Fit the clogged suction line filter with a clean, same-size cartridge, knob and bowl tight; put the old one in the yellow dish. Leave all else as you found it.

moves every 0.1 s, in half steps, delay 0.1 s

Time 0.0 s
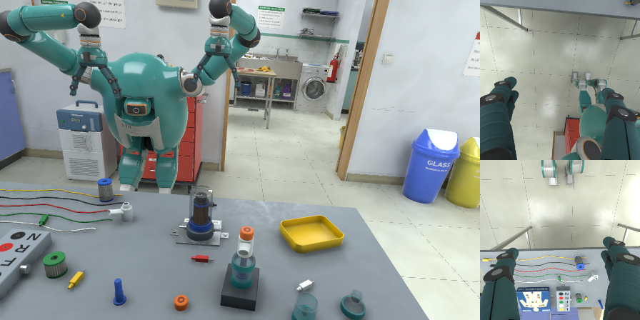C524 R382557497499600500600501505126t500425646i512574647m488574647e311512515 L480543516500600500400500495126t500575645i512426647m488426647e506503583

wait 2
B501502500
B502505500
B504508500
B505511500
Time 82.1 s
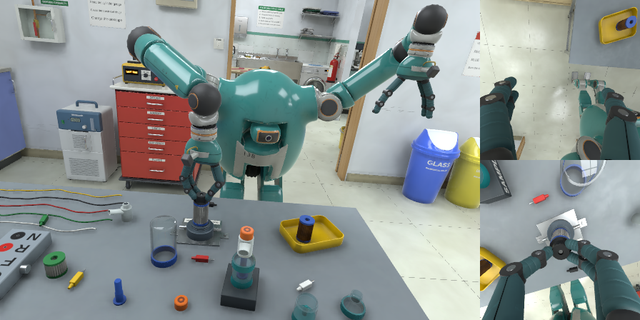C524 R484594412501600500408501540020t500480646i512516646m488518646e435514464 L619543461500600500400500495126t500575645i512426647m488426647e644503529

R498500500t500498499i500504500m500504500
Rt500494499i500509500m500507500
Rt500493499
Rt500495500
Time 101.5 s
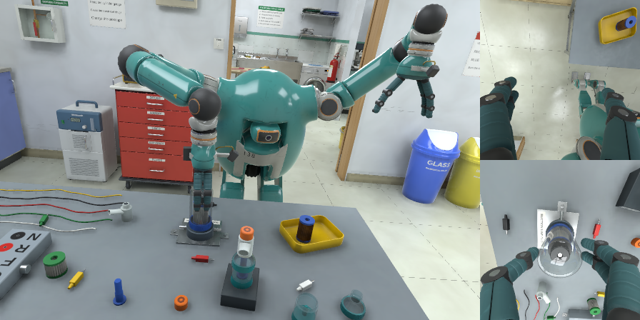C524 R484597412500600500537500407064t500459645i512540646m488540646e429527461 L619543461500600500400500495126t500575645i512426647m488426647e644503529

R500498500500388500500
R500498500500388500500
R500500500500388502500e501508496
R500500500500388502500
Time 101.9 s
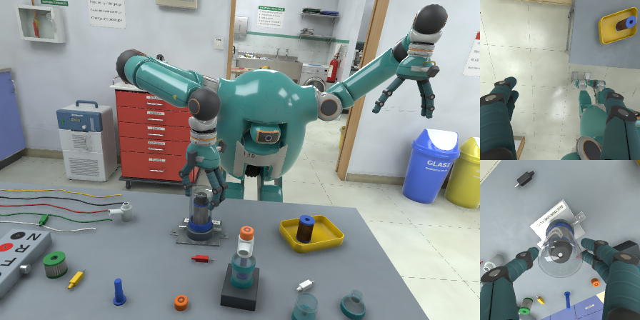C524 R484597412500600500594500465064t500459645i512540646m488540646e428529461 L619543461500600500400500495126t500575645i512426647m488426647e644503529

R502498500500386500500
R500500500502386500500e496510499
R500500500500388500500
R500498500500396500500
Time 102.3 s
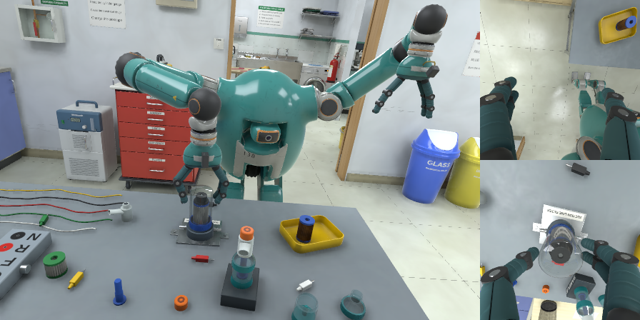C524 R484597412500600500588500547064t500459645i512540646m488540646e427532460 L619543461500600500400500495126t500575645i512426647m488426647e644503529

R500500500500434502500
R500500500t500504501i500496501m500496501
R500500500500496500500t500512501i500488501m500488501
Rt500512500m500488500
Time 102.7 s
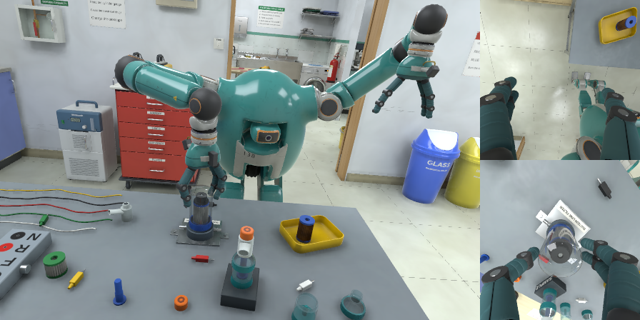C524 R484597412499600500571501571056t500463646i512536647m488536647e427533460 L619543461500600500400500495126t500575645i512426647m488426647e644503529

R500500500t500504500i500498500m500497500
Rt500516495i500488497m500489497
Rt500533487i500475492m500476492
R500500500500508500500t500544478i500465487m500466487e504490501
R502498500500546500500t500542479m500466488
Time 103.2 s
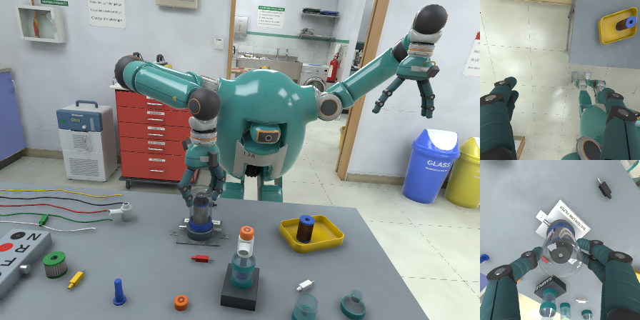C524 R484597412500600500572500569048t500467645i512533646m488533646e427532460 L619543461500600500400500495126t500575645i512426647m488426647e644503529

R502498500500588500500t500544479i500463487m500464488
R502498500500608500500m500464487e502492502
R502498500498612500500
R502498500498614500500e504486503
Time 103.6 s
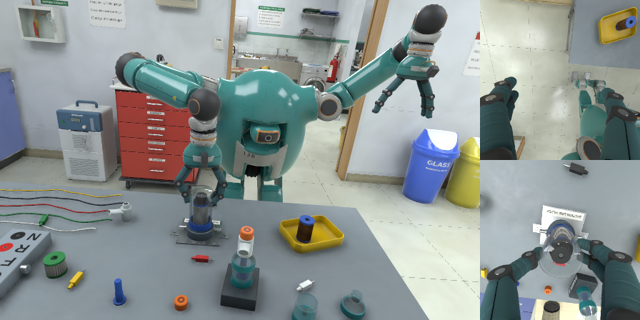C524 R484597412499600500600501504048t500468645i512533646m488533646e428531461 L619543461500600500400500495126t500575645i512426647m488426647e644503529

R500498498500614500500
R500498498500612500500e506488501
R500498498500612500500
R500498498500612500500e506484503
